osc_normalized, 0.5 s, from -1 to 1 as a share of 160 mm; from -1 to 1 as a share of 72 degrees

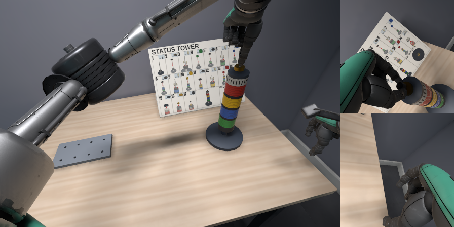R 597 -200 849, 0 0 -100, 100 1 0, 40, tips 15 9 124, 15 84 125, 6 44 74, -10 40 66, -21 39 60. L 605 48 1080, 0 1 -100, -98 -18 0, 2, tips 16 -35 125, 17 -59 126, 6 -45 65, -10 -42 58, -22 -41 52. Base. Head 25 33. Camera 155 37 1263, 66 35 -66, 41 -91 -7

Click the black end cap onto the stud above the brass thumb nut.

[0.000, 0.000, 0.000, 0.000, 0.000, 0.000, 0.17, 0.000, 0.000, 0.000, 0.000, 0.000, 0.000, 0.000, 0.000, 0.000, 0.000, 0.000, 0.000, 0.000, 0.000, 0.000, -0.004, -0.006, -0.048, 0.000, 0.000, 0.000, 1.00, -0.001, -0.030, -0.017, 0.005, 0.040, -0.025, 0.000, 0.000, -0.014, 0.001, -0.007, -0.007, 0.000, 0.000, 0.000, 0.000, -0.001, -0.001, 0.000, 0.000]
